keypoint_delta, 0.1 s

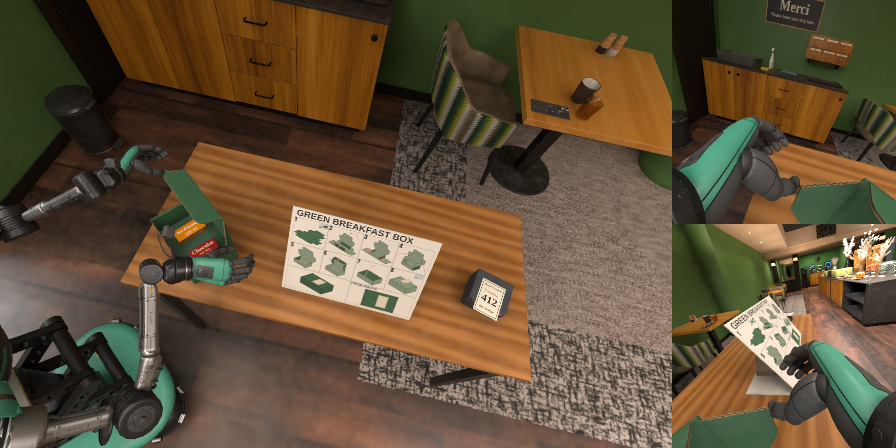R -189 874 377, 43 63 65, 89 -18 -42, 48, tips 15 15 124, 21 79 126, 4 78 125, -13 79 122, -27 81 109. L -462 875 677, 71 62 32, 28 17 -95, 48, tips 15 -15 124, 21 -78 125, 4 -78 125, -12 -79 122, -27 -81 109. Base. Camera 1065, 8 87 48, 100 -9 0

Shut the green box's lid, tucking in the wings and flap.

R483500500503500497495502501t500500500i500501500m500501500r500500500l500500500 L500500488501501500501501500t500499500i500500500m500500500r500500499l500500500
